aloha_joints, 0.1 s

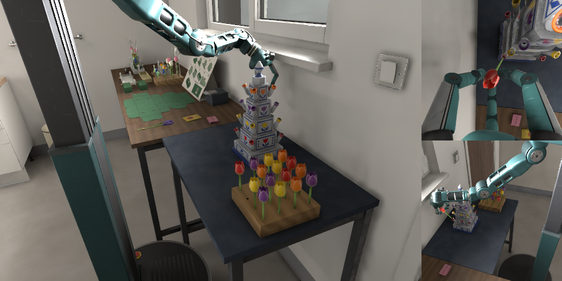R joints -33 46 47 -50 -72 -125, 616 202 240, 12 -30 -95, -93 30 -21, 26, tips 0 -21 152, 19 11 152, -18 10 152. Torso joints 845. Base. Camera 138 -882 608, 18 87 -46, 97 -23 -7
[-0.583, 0.796, 0.822, -0.879, -1.254, -2.182, 0.18, 0.000, -0.021, 0.152, 0.019, 0.011, 0.152, -0.018, 0.010, 0.152, 0.845, 0.000, 0.000, 0.000]

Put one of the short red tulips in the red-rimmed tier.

[-0.587, 0.811, 0.762, -0.898, -1.241, -2.159, 0.08, 0.000, -0.020, 0.152, 0.017, 0.009, 0.151, -0.016, 0.009, 0.151, 0.845, 0.000, 0.000, 0.000]
